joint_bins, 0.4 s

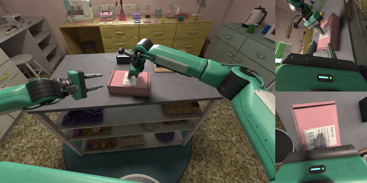R joints 84 10 -82 80 -100 71 -23, 641 117 888, 21 38 -90, 97 2 23, 0. L joints 59 84 -68 137 -136 19 -34, 502 231 959, 72 -62 -31, -40 -1 -92, 40. Torso joints 505. Base. Head 7 46. Camera 115 5 1301, 70 9 -71, 12 -99 0

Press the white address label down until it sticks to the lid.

130 134 128 153 125 132 148 1 128 128 128 128 128 128 128 93 128 128 128 128 128 128
